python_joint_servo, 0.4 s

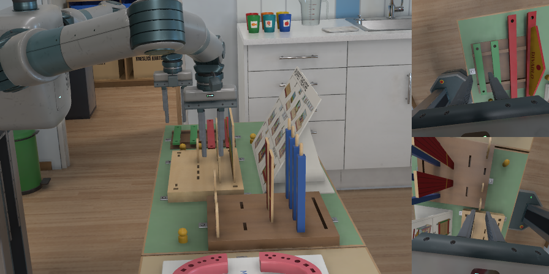R joints 109 36 -115 118 -83 70 -12, 522 -159 132, 1 1 -100, -100 1 -1, 30. L joints 91 79 -105 131 80 -79 -37, 408 411 55, 0 0 -100, 100 0 0, 46. Torso joints 660. Base. Camera 501 -1658 660, 0 95 -31, 100 -2 -4
right.servo_j([1.902, 0.629, -2.007, 2.067, -1.446, 1.230, -0.203])
right.gripper.move(0.030)
left.servo_j([1.582, 1.383, -1.837, 2.294, 1.397, -1.378, -0.645])
left.gripper.move(0.046)
torso.move(0.660)
base.move(0.000, 0.000, 0.000)

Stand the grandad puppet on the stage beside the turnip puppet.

right.servo_j([1.781, 0.629, -2.083, 2.047, -1.602, 1.145, -0.181])
left.servo_j([1.581, 1.382, -1.838, 2.294, 1.395, -1.377, -0.644])
torso.move(0.661)
